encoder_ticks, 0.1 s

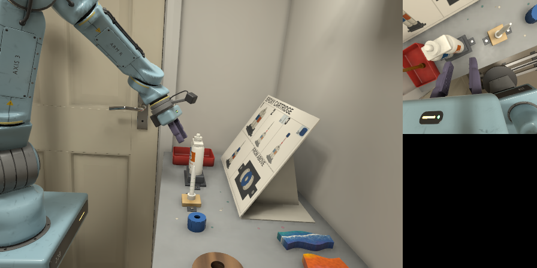R joints 44 11 76 128 -72 46 -103, 466 113 999, 55 -14 -83, -25 -97 0, 32. Torso joints 426. Camera 434 -650 1222, 11 96 -26, 99 -9 9
2550,2173,2917,3499,1224,2569,882,32,426

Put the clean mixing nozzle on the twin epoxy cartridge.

2661,2085,2871,3544,1386,2394,752,32,426
